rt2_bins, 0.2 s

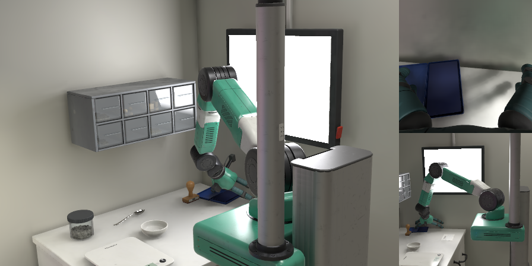R 552 -359 883, 6 -69 -72, -99 -11 2, 126, tips 18 -100 127, 18 101 129, -18 101 129, -18 -102 129. Camera -680 848 1530, 74 -62 -23, -65 -76 -4

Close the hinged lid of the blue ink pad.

0 146 129 134 128 126 135 0 128 128 128 128 128 128 128 128 128 128 128 128
